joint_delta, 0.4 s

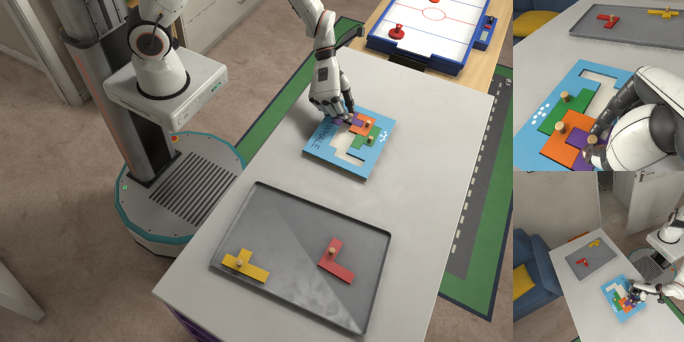R joints -42 33 111 133 -59 21, 609 254 45, 55 18 -82, 15 -98 -12, 3, tips 22 47 177, 23 80 178, 9 62 96, -14 59 85, -30 57 77. Torso joints 463. Base. Camera 785 -582 856, -31 49 -82, 85 53 0

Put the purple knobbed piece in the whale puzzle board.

R500496500504497496504t500497500i499503500m500500499r500500500l501500500 B500500500
